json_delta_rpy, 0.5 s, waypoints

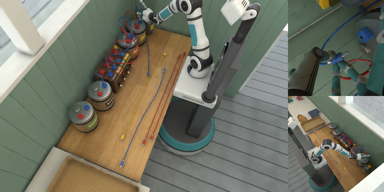R 655 -384 289, 81 -46 -37, 46 88 -10, 12, tips 0 -14 145, 112 -36 129, 3 13 144, -8 12 145, -102 -33 138. Base. Camera 66 958 1395, 20 -47 -86, -92 -38 0

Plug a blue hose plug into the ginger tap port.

{"arm": {"position": {"x": 1.4, "y": -1.2, "z": -11.7}, "rotation": {"roll": -3.3, "pitch": -4.1, "yaw": 0.1}, "grip": 0.11, "thumb": {"thumb_x": 0.0, "thumb_y": 33.4, "thumb_z": -27.3}, "index": {"index_x": 0.5, "index_y": 0.2, "index_z": 0.2}, "middle": {"middle_x": -11.8, "middle_y": -25.4, "middle_z": -21.9}, "ring": {"ring_x": 17.4, "ring_y": -25.6, "ring_z": -23.0}, "little": {"little_x": -1.6, "little_y": -0.5, "little_z": -0.5}}, "base": {"forward": 0.0, "left": -0.2, "turn_left": 0.0}}
